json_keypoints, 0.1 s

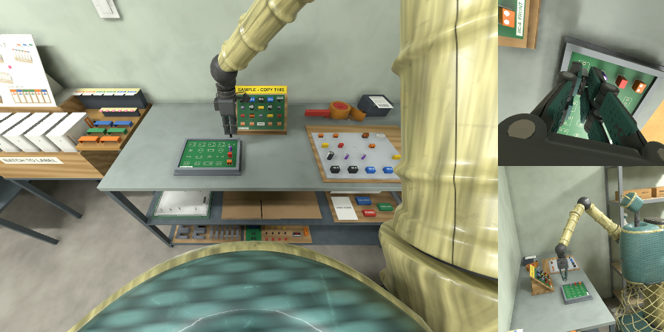R 719 27 107, -1 -1 -100, -100 8 1, 10. Base. Camera 128 -6 554, 65 -5 -76, -7 -100 0
{"arm": {"points": [719.6, 28.1, 226.7, 733.8, 25.8, 106.6, 703.6, 28.3, 106.8]}, "base": [0.0, 0.0, 0.000]}

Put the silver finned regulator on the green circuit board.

{"arm": {"points": [719.8, 30.7, 222.1, 729.3, 29.1, 102.0, 709.0, 30.7, 102.1]}}
